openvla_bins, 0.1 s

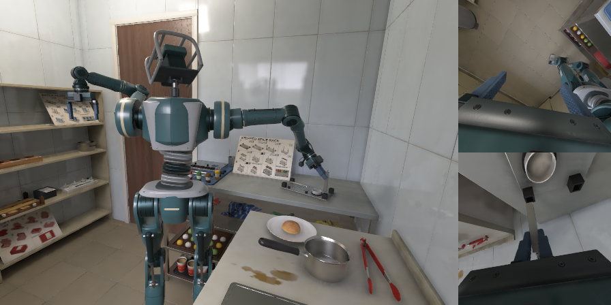R 529 133 1241, 51 81 -30, 66 -14 74, 15. L -727 -178 1130, -3 98 22, 100 1 8, 110. Base. Camera 519, 3 -98 -22

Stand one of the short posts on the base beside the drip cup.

128 128 128 128 128 128 1 128 128 128 128 128 128 255 128 128 128
